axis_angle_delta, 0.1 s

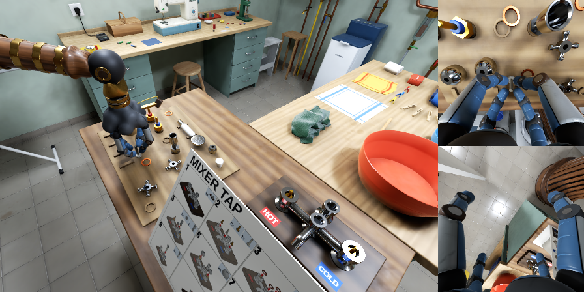R 557 -415 323, 0 0 -100, 0 100 0, 195, tips 0 -110 179, 109 0 179, 0 109 179, -109 0 179. L 401 596 51, -1 0 -100, 82 -57 0, 22, tips 0 21 179, 21 0 179, 0 -21 179, -21 0 179. Base. Camera 439 43 569, 32 62 -71, 91 -41 4

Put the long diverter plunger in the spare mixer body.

right position: 0.0 0.0 0.0; rotation: 0.99 0.16 0.02 0.1
left position: 0.0 0.0 0.0; rotation: -0.15 -0.53 -0.83 1.2; gripper: 1.2; thumb: 0.0 -0.5 0.0; index: -0.5 0.0 0.0; middle: 0.0 0.5 0.0; ring: 0.6 0.0 0.0
base: 0.0 0.0 0.0
